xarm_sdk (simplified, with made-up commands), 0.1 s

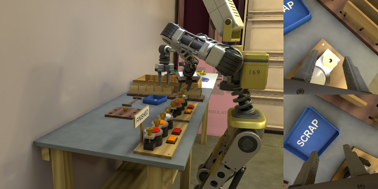R 426 -247 127, 0 0 -100, -78 -63 0, 46. L 293 -204 101, 25 -45 -85, -87 -49 0, 47. Base. Camera 65 1339 417, 30 -93 -22, -95 -31 0
right.set_servo_cartesian([425.7, -247.1, 126.8, -179.9, 0.0, -50.9])
right.set_gripper_position(357)
left.set_servo_cartesian([292.8, -203.8, 101.1, 179.8, -31.3, -60.6])
left.set_gripper_position(363)
base.move(0.0, 0.0, 0.0)

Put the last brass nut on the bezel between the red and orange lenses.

right.set_servo_cartesian([425.6, -247.0, 126.8, -179.9, 0.0, -50.9])
left.set_servo_cartesian([296.0, -200.7, 126.1, 179.9, -31.3, -60.6])
